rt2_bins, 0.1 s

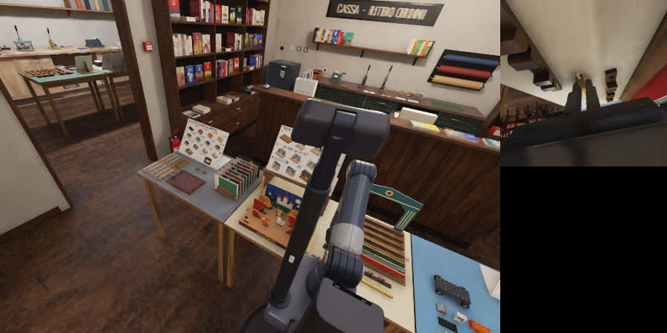R 293 -108 -9, -3 -62 -79, 100 -4 0, 11. Base. Camera -453 137 972, 73 36 -58, 49 -87 9

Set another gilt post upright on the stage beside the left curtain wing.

0 128 128 133 128 128 128 255 128 128 128
